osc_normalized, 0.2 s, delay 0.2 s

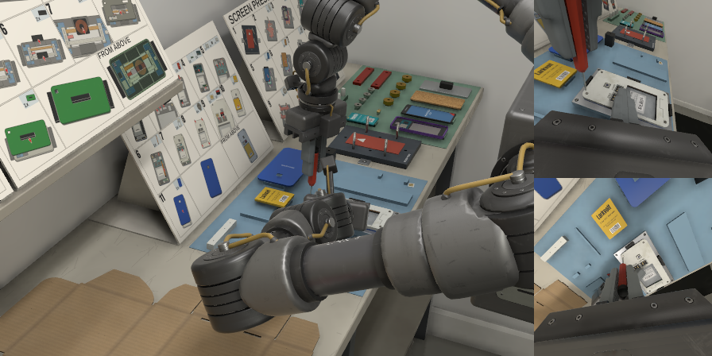R 498 -198 109, 0 0 -100, -37 -93 0, 14. L 440 -209 34, 19 -88 -42, -98 -21 0, 0. Base. Camera 17 1048 823, 36 -79 -49, -90 -43 4

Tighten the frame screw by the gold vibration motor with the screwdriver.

[0.005, 0.002, 0.006, -0.002, 0.000, 0.617, 1.00, 0.000, 0.000, 0.000, 0.000, 0.000, 0.000, 1.00, 0.000, 0.000, 0.000]
